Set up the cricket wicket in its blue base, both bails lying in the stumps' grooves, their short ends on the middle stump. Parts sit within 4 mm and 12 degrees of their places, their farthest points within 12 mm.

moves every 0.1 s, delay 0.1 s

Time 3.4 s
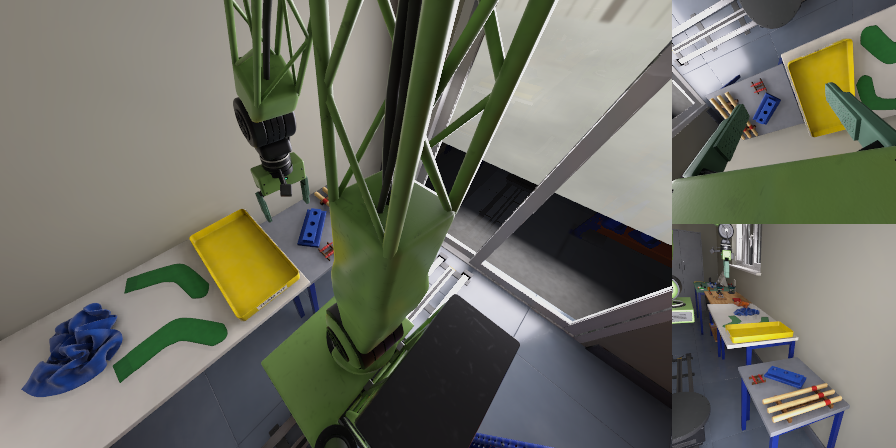C551 R469613355500600500418500442104e511460295 E457551

hold
B500501497
B500502489
B500504477
B500506465
B500508455
B499510446
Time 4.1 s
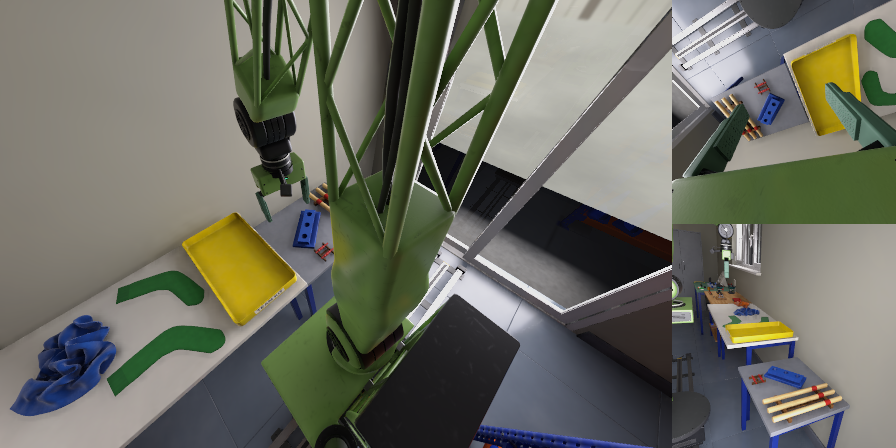C551 R469613355500600500418500442104e511460295 E457551

B499512437
B499514431
B497514426
B496514423
B496514422
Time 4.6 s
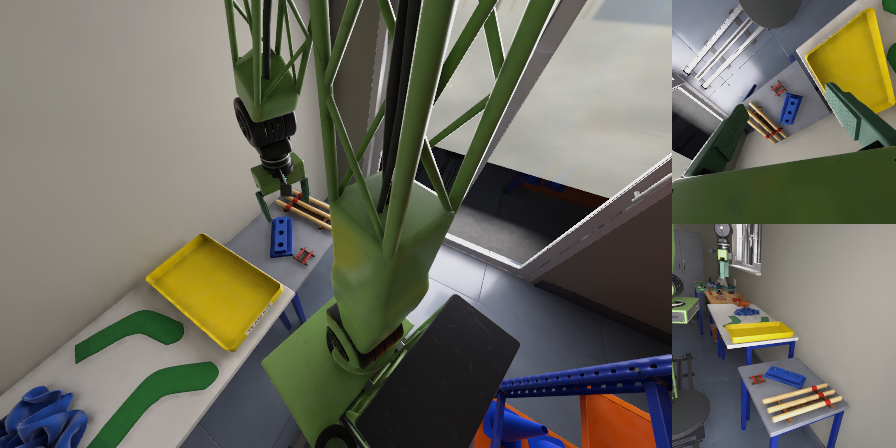C551 R469613355500600500418500442104e511460295 E457551

B495514422
B494514424
B493513428
B493511434
B494509441
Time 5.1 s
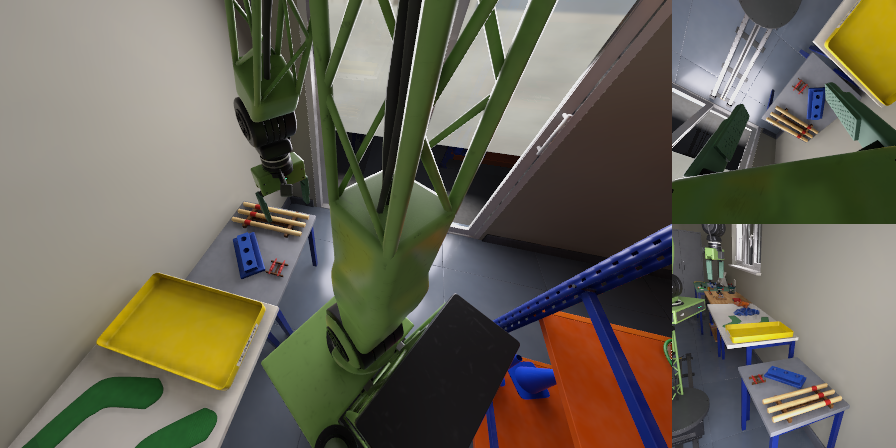C551 R469613355500600500418500442104e511460295 E457551

B495507449
B496506459
B497504470
B497502481
hold
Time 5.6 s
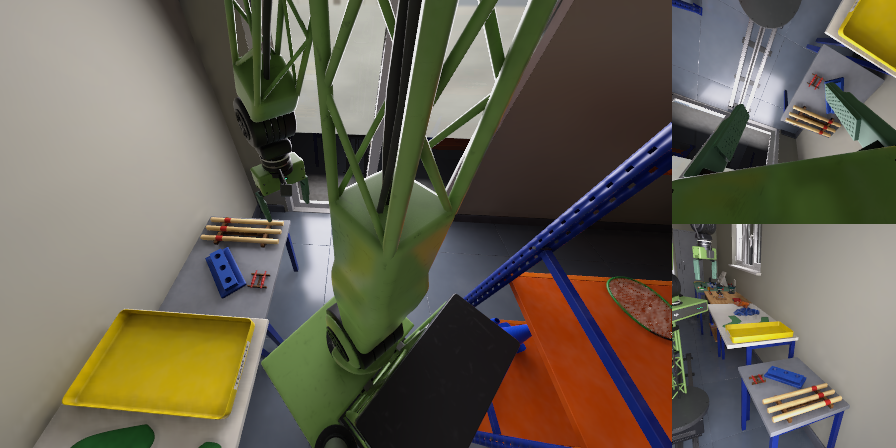C551 R469613355500600500418500442104e511460295 E457551

hold
hold
hold
hold
hold
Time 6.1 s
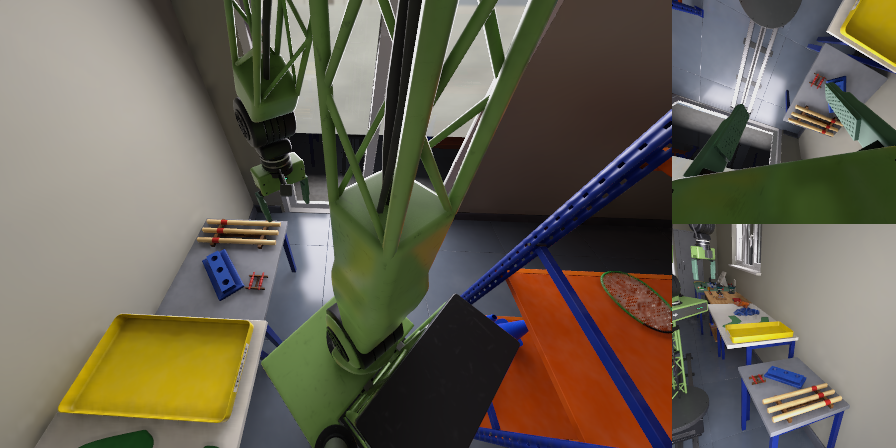C551 R469613355500600500418500442104e511460295 E457551

hold
hold
R500502500
R500506500e500506500
R500510500e501511499
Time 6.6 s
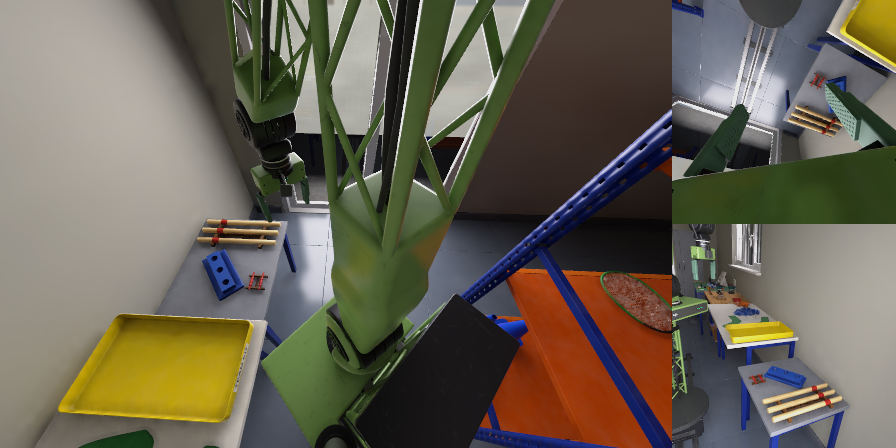C551 R469613355500600500418500442104e511460295 E457551

R500513500e501515498
R500516500e501517499
R500521500e500520501
R500524500e498521503
R500525500e497521504
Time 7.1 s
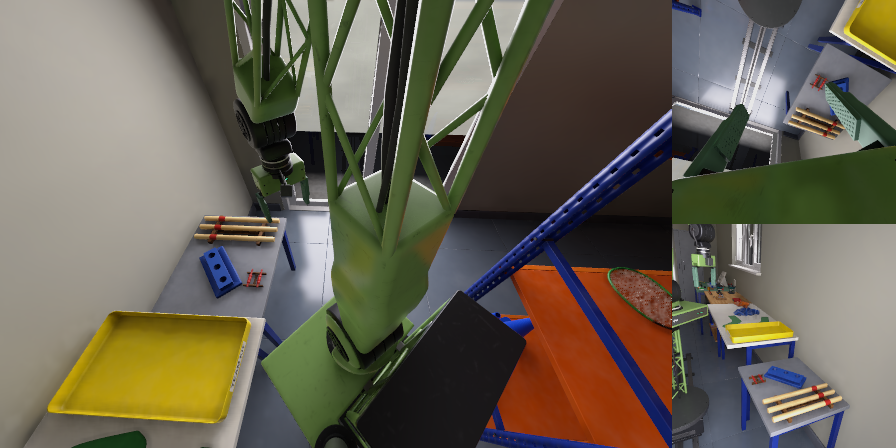C551 R469613355500600500418500442104e511459295 E457551

R500524500e498521503
R500521500e500521500
R500520500e501521499
R500520500e500521499
R500521500e500521500
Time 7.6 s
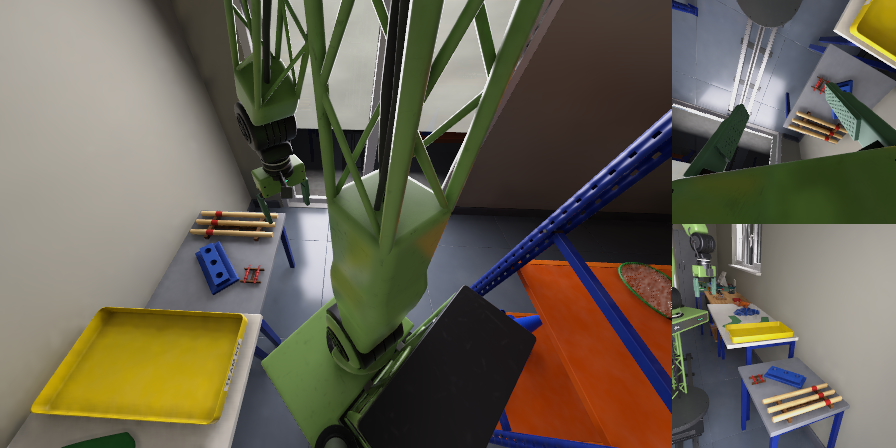C551 R469614355500600500418500442104e510459296 E457551

R500521500e499521501
R500520500e500520500
R500519500e500520499
R500519500e501520499
R500521500e500521500
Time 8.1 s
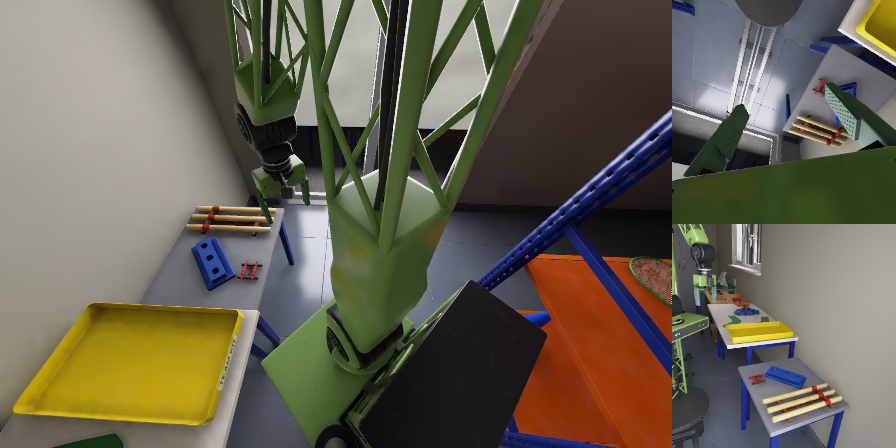C551 R469614355500600500418500442104e510459296 E457551

R500521500e500521500
R500520500e501521499
R500520500e500521500
R500520500e500520500
R500520500e500520500
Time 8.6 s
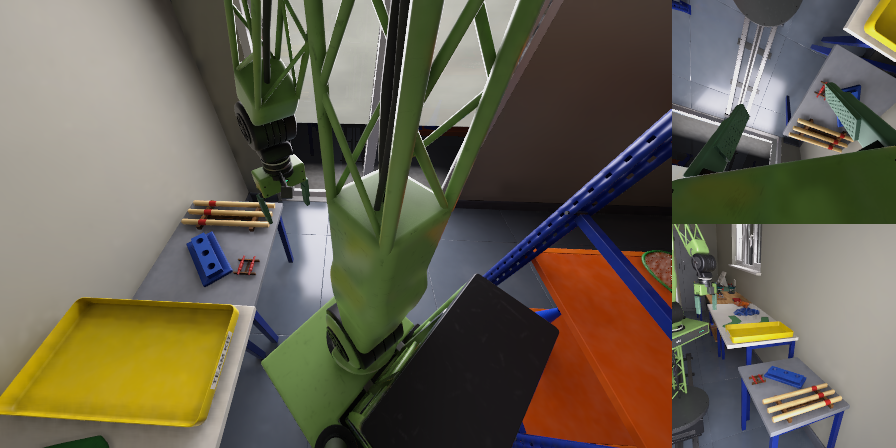C551 R469614355500600500418500442104e510459296 E457551

R500521500e500520500
R500521500e499521501
R500520500e500520500
R500520500e500520500
R500520500e500521500
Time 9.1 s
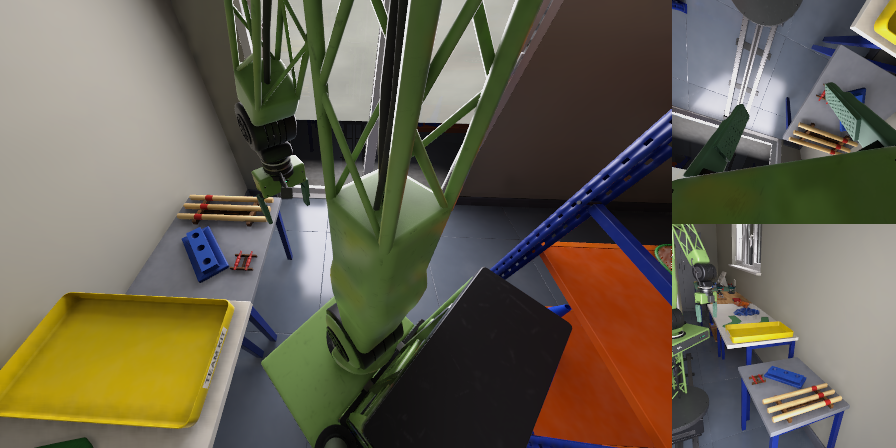C551 R469615355500600500418500442104e510459297 E457551

R500519500e501521499
R500520500e500521499
R500521500e500521500
R500521500e500521500
R500520500e501521499
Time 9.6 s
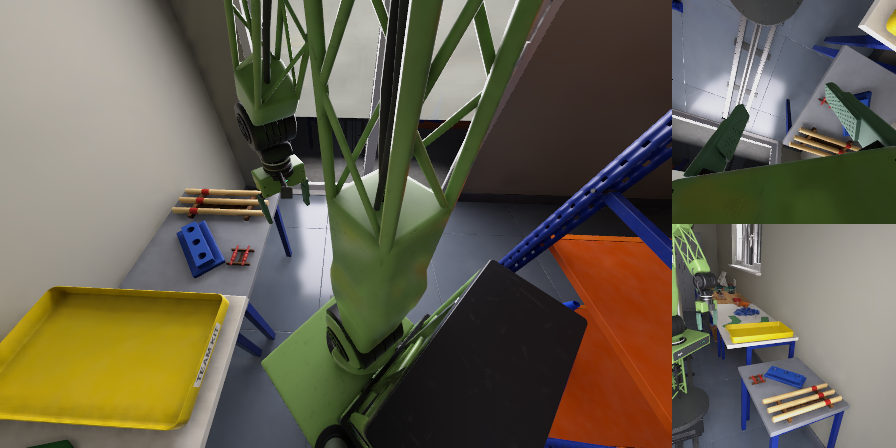C551 R469614355500600500418500442104e510459296 E457551

R500520500e501521499
R500519500e501521498
R500516500e503520495
R500512500e503517495
R500507500e502510498
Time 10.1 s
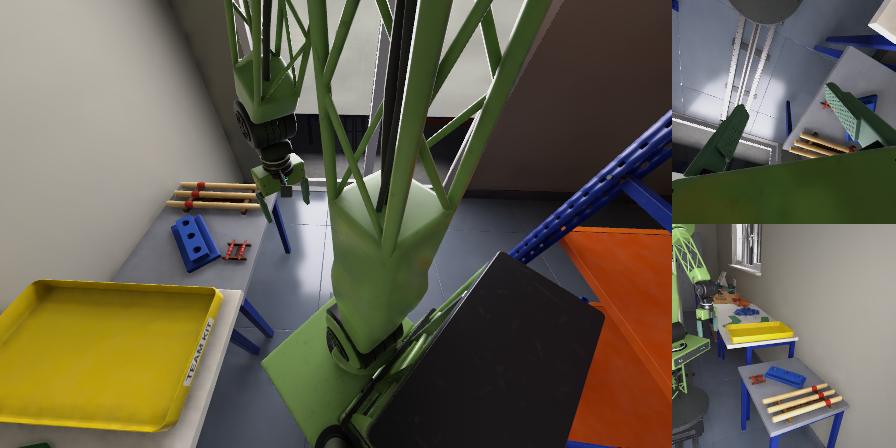C551 R469613355500600500418500442104e511459295 E457551

R500504500e500504501
hold
hold
hold
R500501500
R500503500
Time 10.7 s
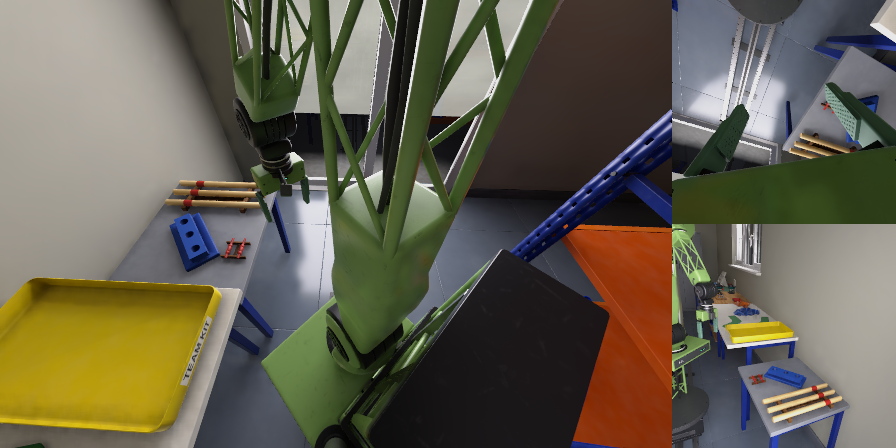C551 R469613355500600500418500442104e511460295 E457551

R500507500e500507500
R500511500e501512499
R500514500e501516498
R500517500e500518499
R500522500e499520501
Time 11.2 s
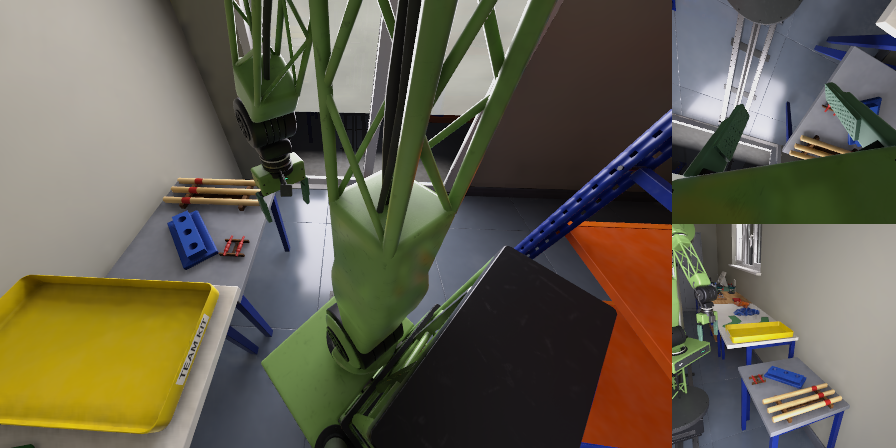C551 R469613355500600500418500442104e511459295 E457551

R500525500e497521504
R499525500e497521504
R500523500e498521502
R500521500e500521500
R500520500e500521499
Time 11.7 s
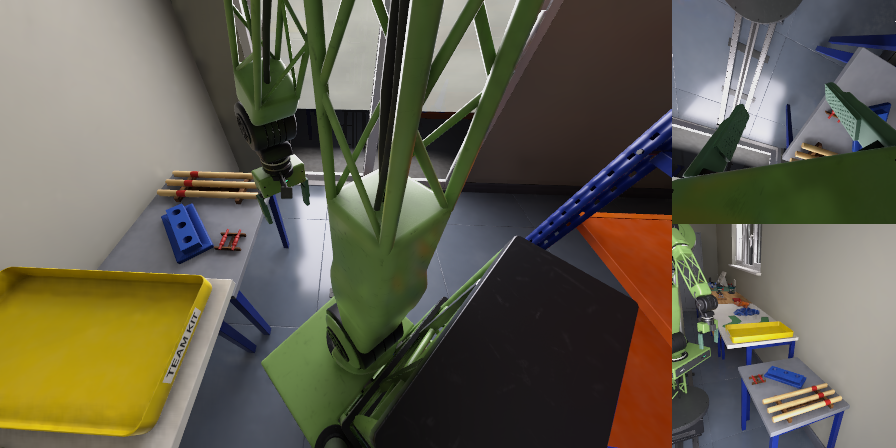C551 R469614355500600500418500442104e510459296 E457551

R500520500e500521500
R500521500e499520501
R500521500e500520501
R500519500e501520499
R500520500e500520500
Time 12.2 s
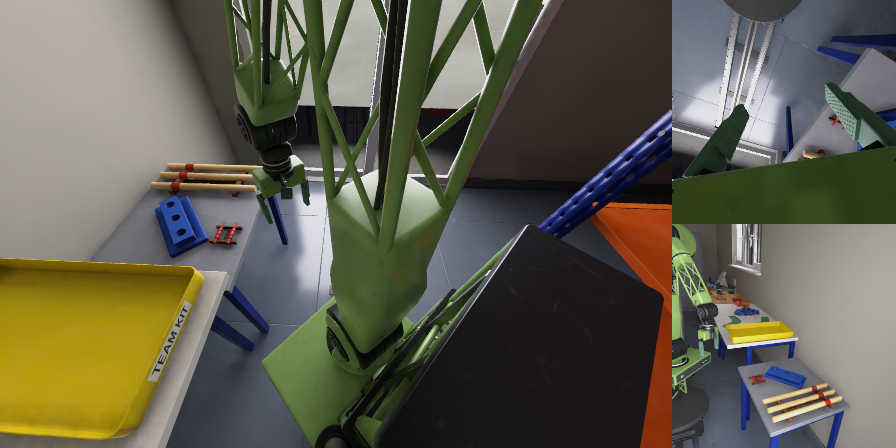C551 R469615355500600500418500442104e510459297 E457551

R500520500e500520500
R500520500e500520500
R500519500e501520499
R500520500e501520499
R500521500e500521500
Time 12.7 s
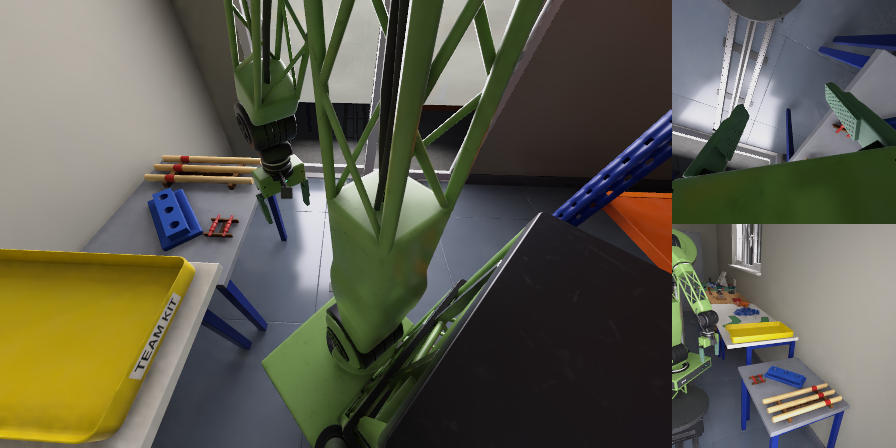C551 R469614355500600500418500442104e510459296 E457551

R500521500e500521500
R500521500e500521500
R500520500e501521499
R500521500e500521500
R500521500e500521500
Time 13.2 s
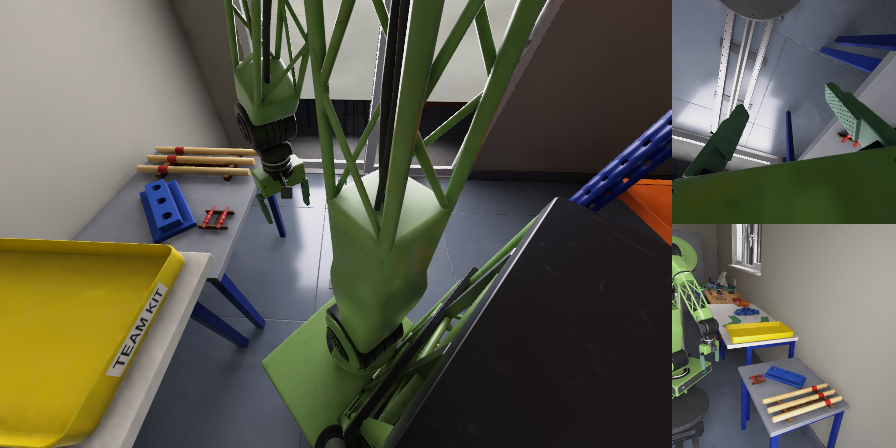C551 R469614355500600500418500442104e510459296 E457551

R500521500e500521500
R500520500e500521499
R500521500e500521500
R500521500e500521500
R500521500e500521500
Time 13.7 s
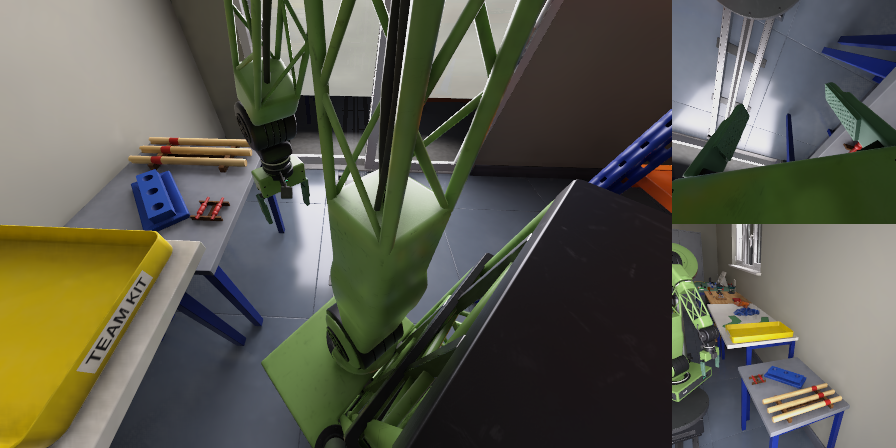C551 R469614355500600500418500442104e510459296 E457551

R500520500e500521500
R500521500e500521500
R500520500e500521499
R500518500e502521498
R500515500e504520495
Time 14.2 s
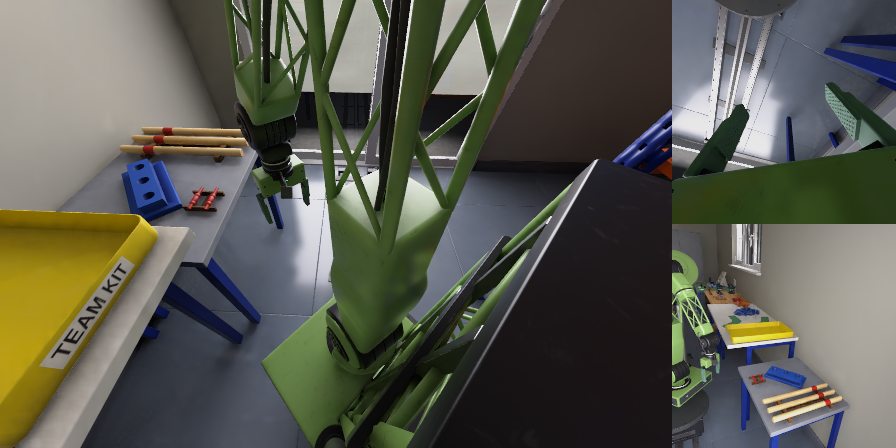C551 R469614355500600500418500442104e510459296 E457551

R500511500e503515496
R500507500e501508498
hold
hold
hold
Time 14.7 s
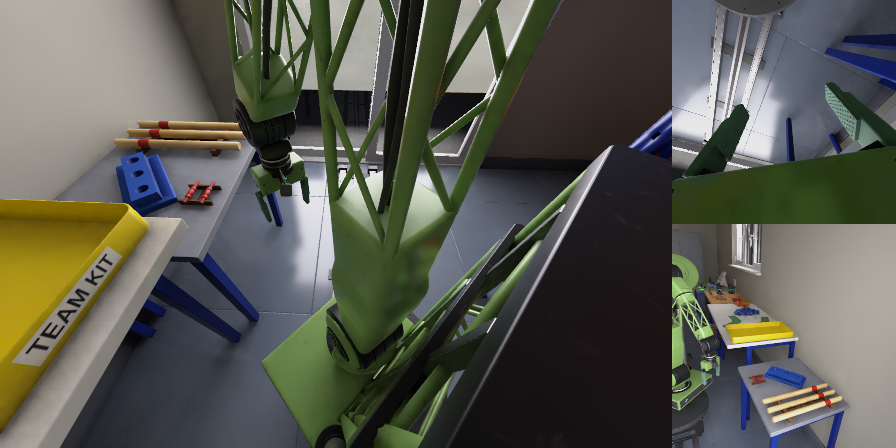C551 R469612355500600500418500442104e511460294 E457551

E508494
E532476
E565451
E598427
E618412
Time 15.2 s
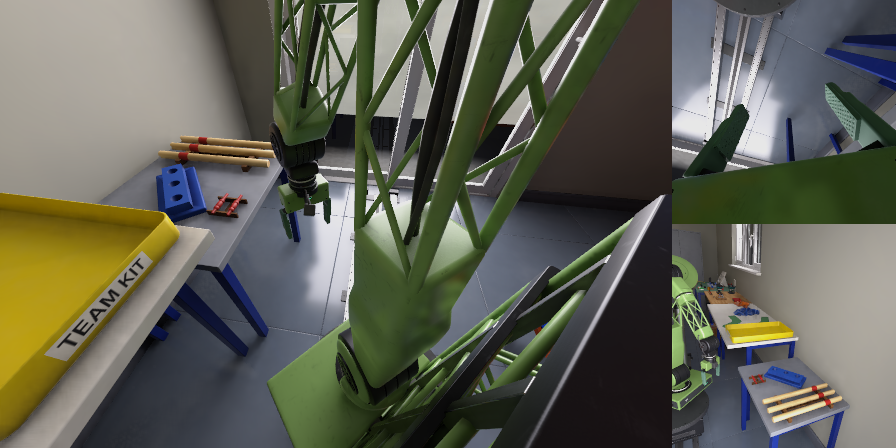C542 R497616357500600500408500461104e525463289 E470542

E620410
E604422
E572446
hold
hold
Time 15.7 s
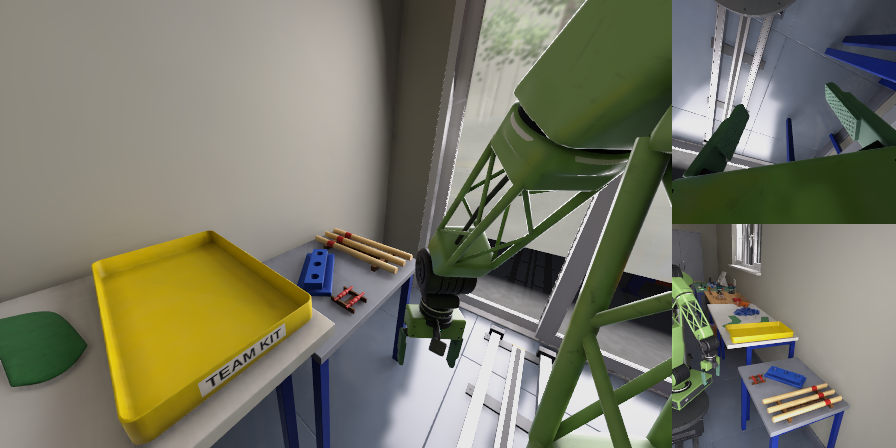C521 R557624341500600500400500509104e550472268 E498521

hold
hold
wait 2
R500500501500500500460
R498500507500500500460
R495499515500501500460
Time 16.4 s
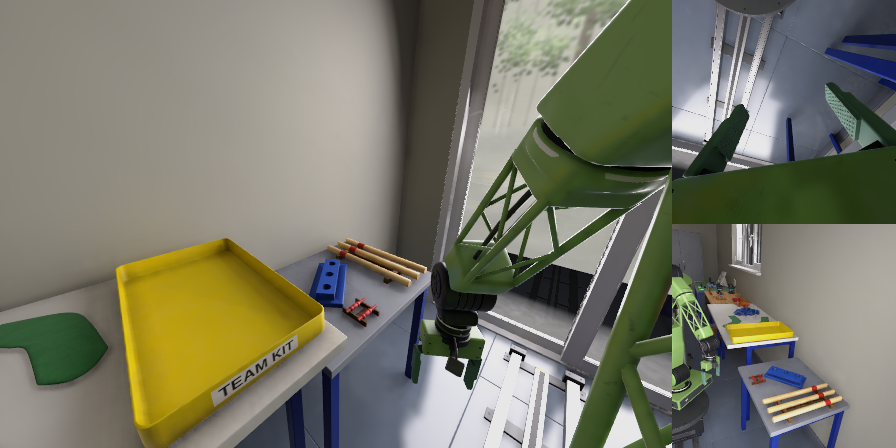C519 R560625341500600500401500512097e551472268 E500519

R492498527501505500460
R489497537503510501460
R487498547505516501500
R485497552507522502500
R484497555507526503500
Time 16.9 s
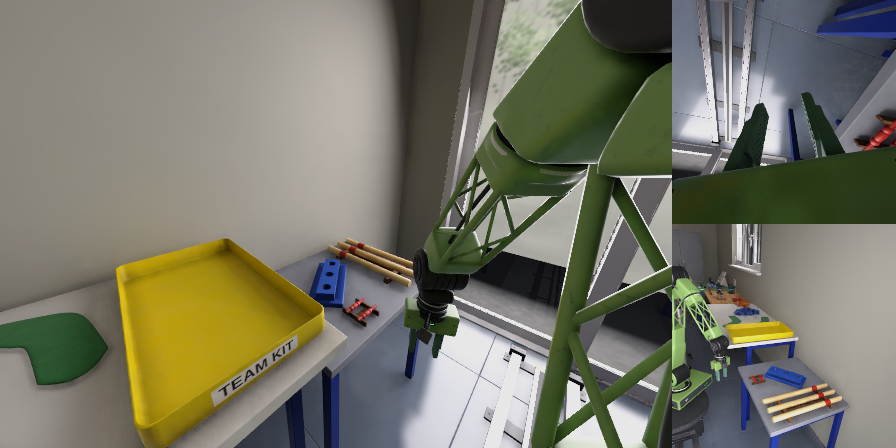C519 R555623359500600505405498530044e551473278 E500519

R484496555508527504500
R484496556508527505500
R485495555508527505500
R485496555508527506500
R484496555508526507500
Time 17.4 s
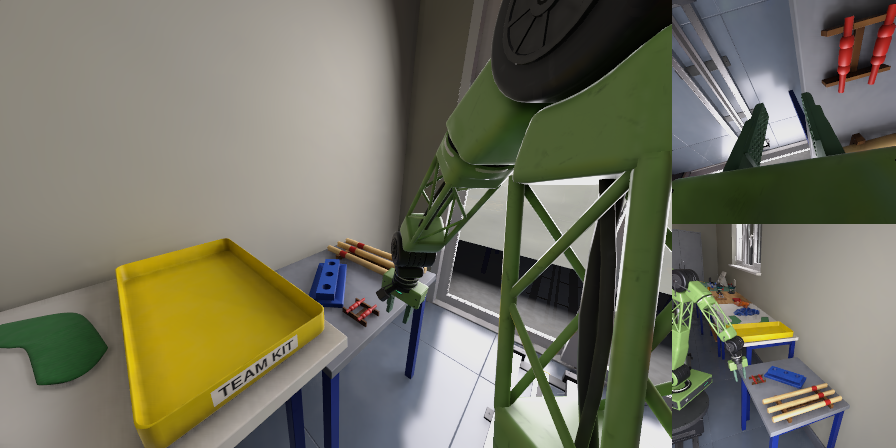C519 R546621388498598518432485571044e549476294 E500519

R484496556507526508500
R484496556507526509500
R484496555507526509500
R485495555507526510500
R484495556508526511500
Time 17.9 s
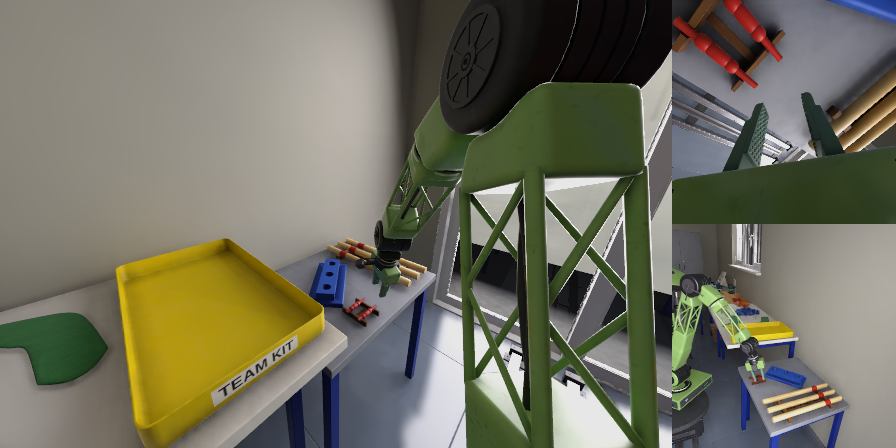C519 R538619418495595532476468592044e547481311 E500519

R484495555507526511500
R484495555507525512500
R485495555507524513500
R485495555507524513500
R485495555507524514500
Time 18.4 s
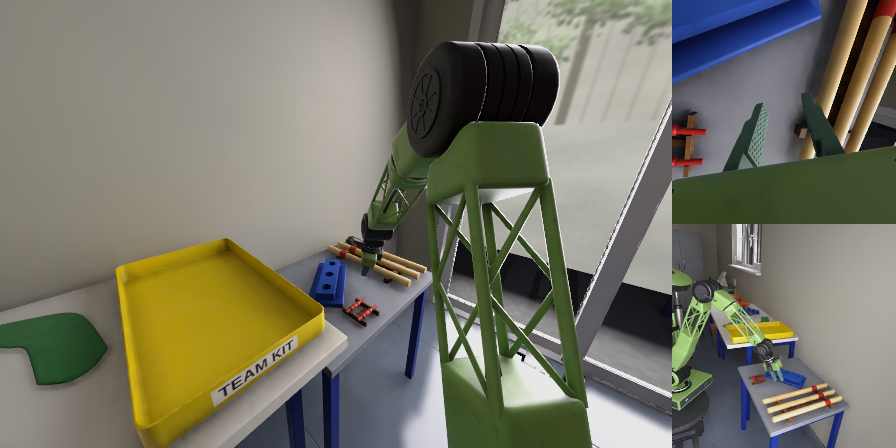C519 R529616448493589545528458586044e543487328 E500519

R484495556507523514500
R485495554506520513500
R486496550504514510500
R489496543503509506500
R491497531
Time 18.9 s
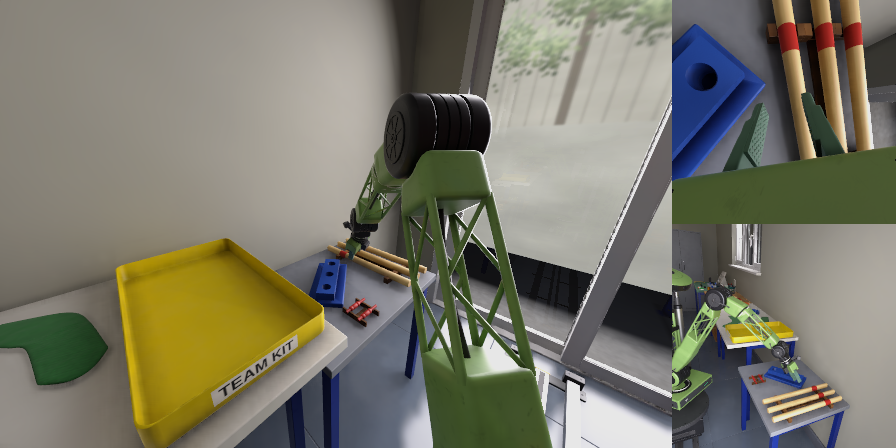C519 R521614476492583555564462567044e539496344 E500519

R494497520
R498499510
R500500503
hold
hold
R502505501
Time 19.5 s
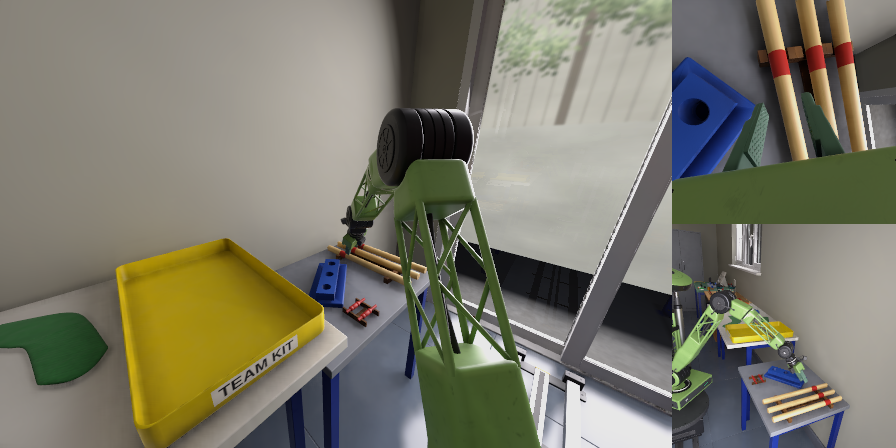C519 R519613484493582556565461565044e537500351 E500519

R504511503
R506520506
R507525508500500501500
R508526508
R507523506
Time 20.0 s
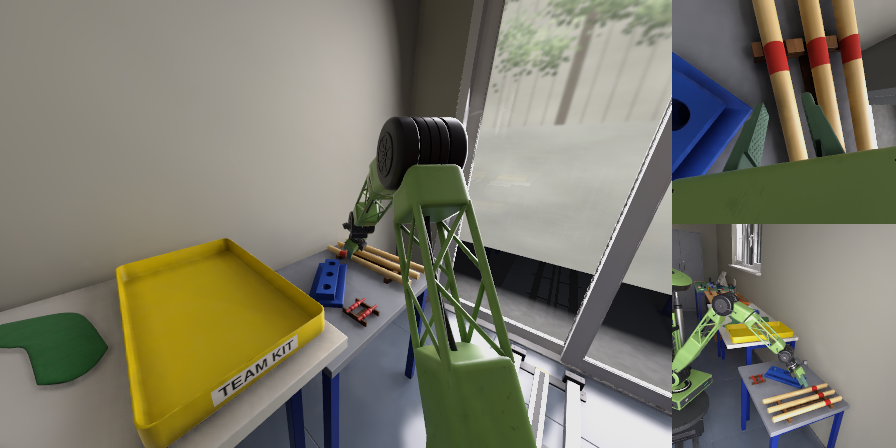C519 R521621486492582556566462565044e538503355 E500519

R505518505
R504512503
R503506502
hold
R500500500
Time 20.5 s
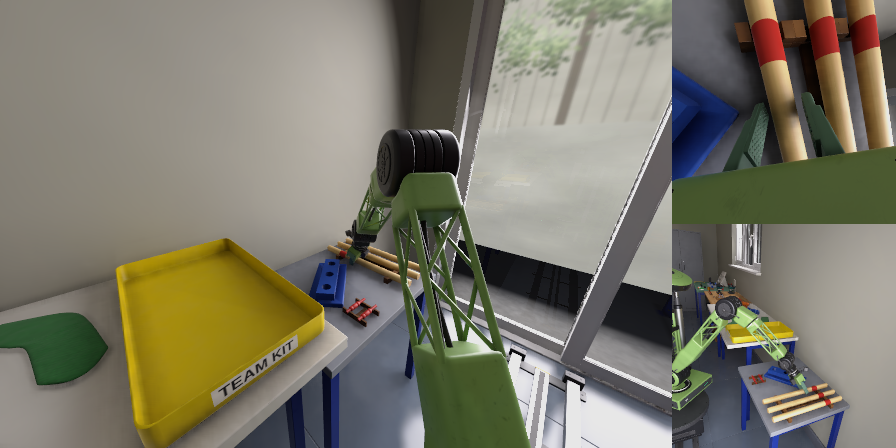C519 R524629488492582556566462565044e539507361 E500519

R499500499500500500460
R500500500500500500460
R500500500500500500460
R500500500500500500469
hold
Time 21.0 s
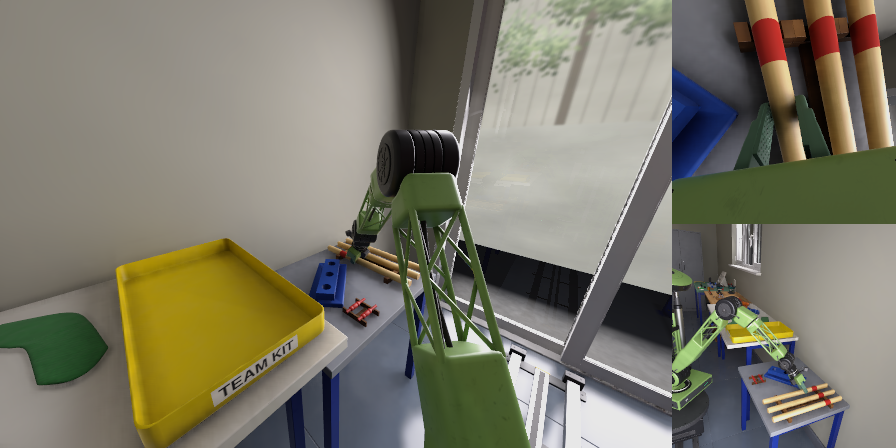C519 R524629488492582556566462565029e539507361 E500519

hold
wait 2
R500493500
R500485500
R499473498
R498465497501499502500
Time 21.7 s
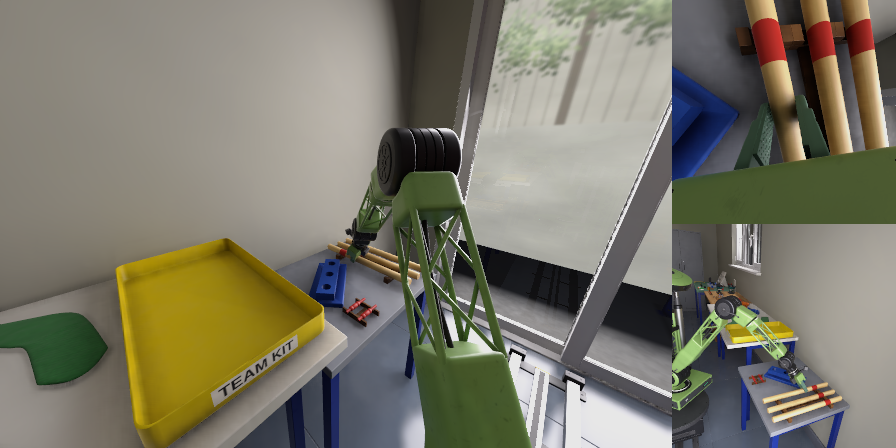C519 R524626488492582556566462565029e539506360 E500519

R496462493502498505500
R494466489502497507500
R492468488503496508500
R492471488503495509500
R492476487503495510500
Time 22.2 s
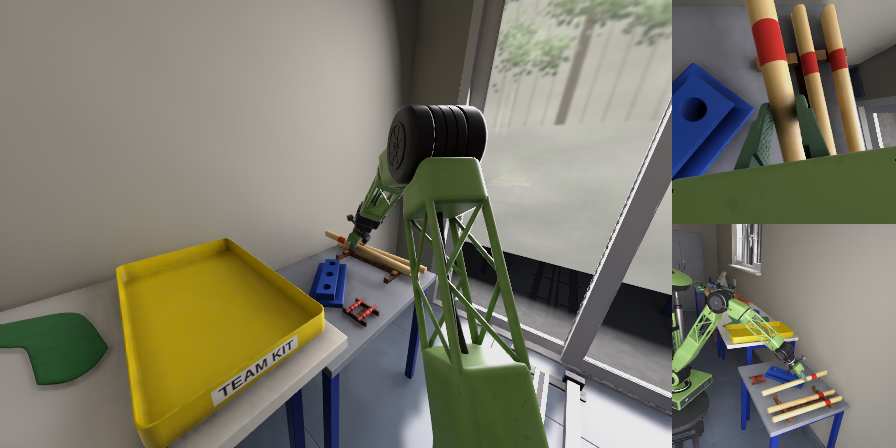C519 R521608484482579559567466566029e542498348 E500519

R492478486503496510500
R492475485503495510500
R490471483504494511500
R489468481505494513500
R487465479505493515500
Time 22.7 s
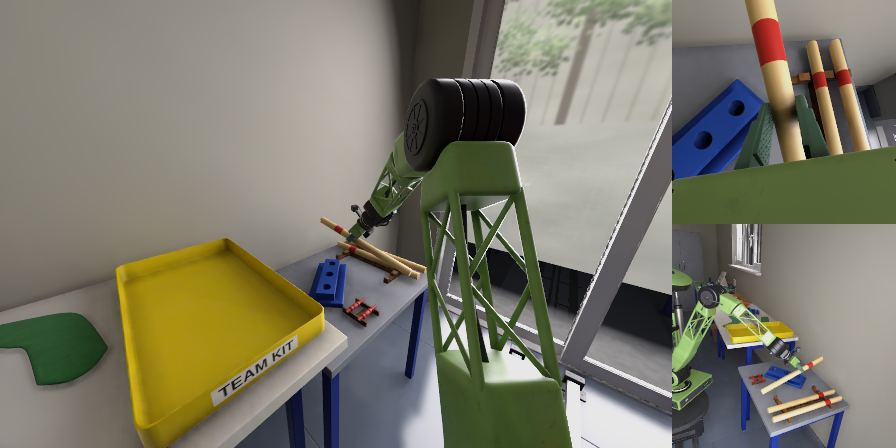C519 R516595476462569561566474571029e546492338 E500519

R487464478505493515500
R487463478505493516500
R487463478505492516500
R487465478506492516500
R487466477506492516500
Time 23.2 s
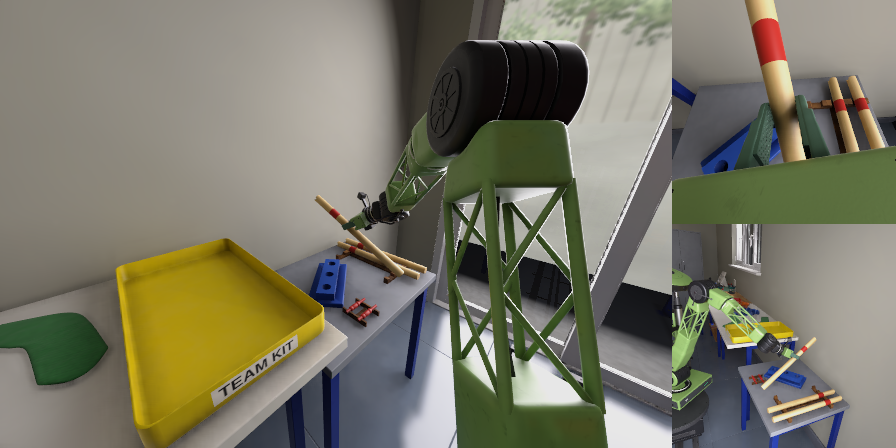C519 R509573464435545560562486577029e550486324 E500519

R487469476505492516500
R487471477505492515500
R487472477505492515500
R488473476505492516500
R488475476505492516500
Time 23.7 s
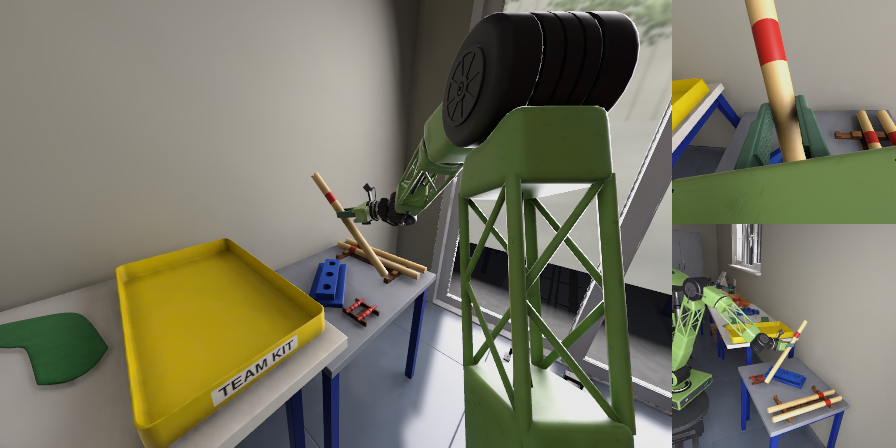C519 R502556451417517554554494584029e552483319 E500519

R487477477505492516500
R487480476505492516500
R487482476506492516500
R488485476506492516500
R488487477505492515500
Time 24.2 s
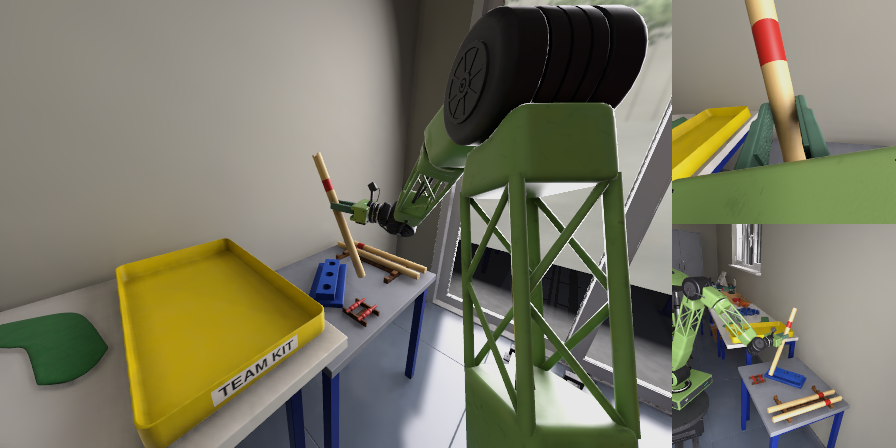C519 R496545439411489543544499590029e551484319 E500519

R488489477505492515500
R489493477505493515500
R491502480505493514500
R493508483504494511500
R495513491502496507500
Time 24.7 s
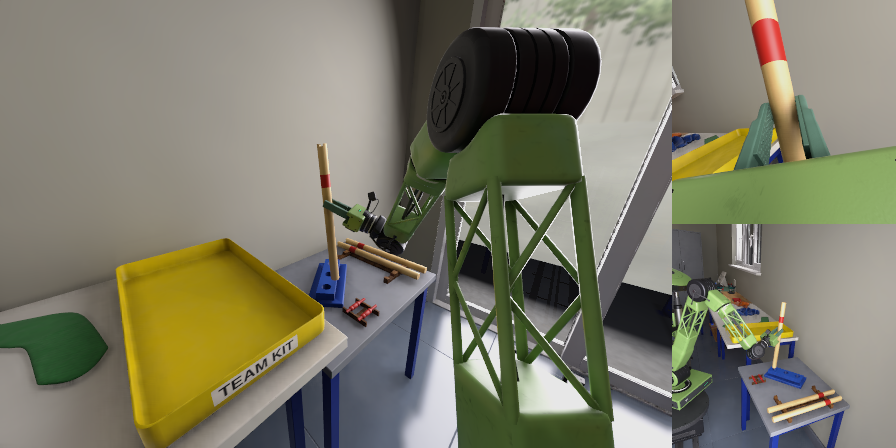C519 R490542426414458528531500595029e547487327 E500519

R497512496
R498509500
R499502499
hold
hold
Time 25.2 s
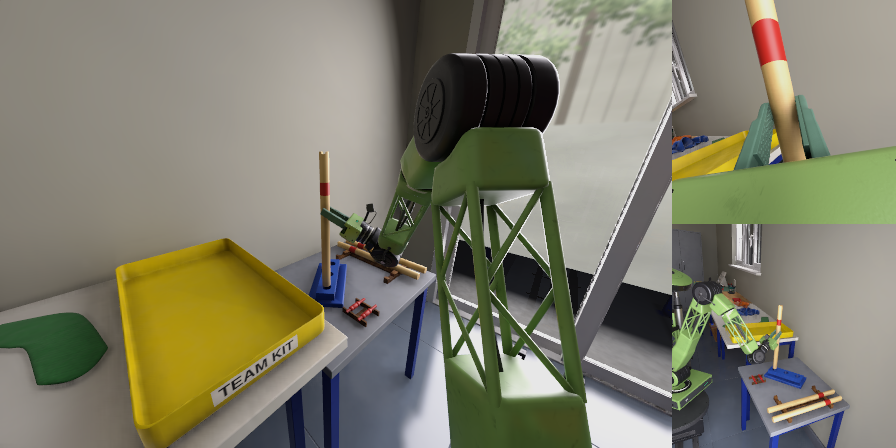C519 R489546424415455526529500596029e546489331 E500519

R500504500
R500509501
R500513501
R500515500500500501500
R500518500
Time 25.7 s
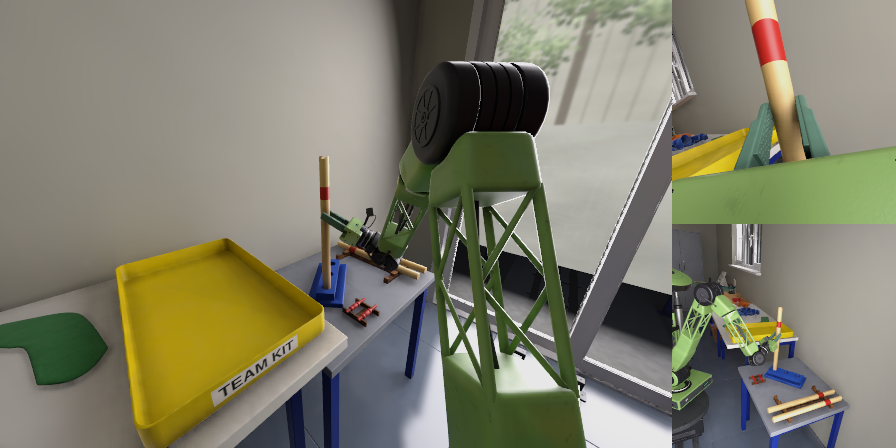C519 R489550425415454526529500596029e546490333 E500519

R500522500
R500521500
R500518501
R500511500
hold
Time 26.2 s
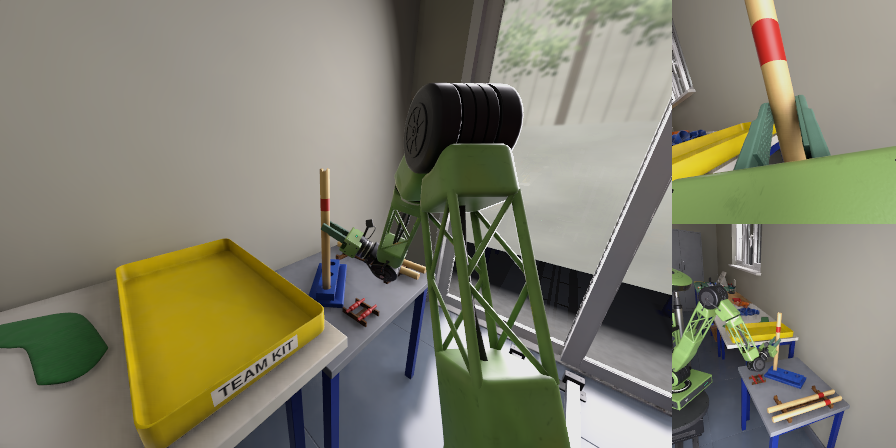C519 R489558425415453526529500596029e546494341 E500519

hold
hold
R500504501499500499510
R500502501499500499525
R501499500
hold
